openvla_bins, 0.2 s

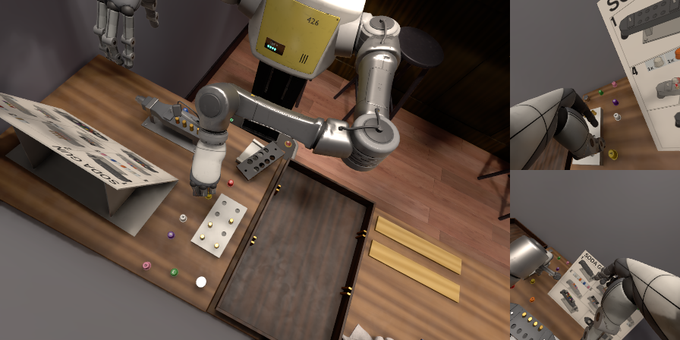R -224 -256 512, -19 42 89, -34 82 -46, 104, tips 9 -10 133, 25 112 135, 7 113 135, -11 113 131. L -142 38 680, -19 41 89, 7 -90 43, 11, tips 15 -31 134, 16 -70 135, 7 -46 79, -11 -44 71. Base. Camera 766, 19 -42 -89

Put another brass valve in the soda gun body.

128 128 128 128 128 128 255 128 128 128 128 128 128 128 128 128 128 128 128 139 162 125 134 118 106 28 128 128 128 128 128 128 128 128 128 128 128 128 128 128 128
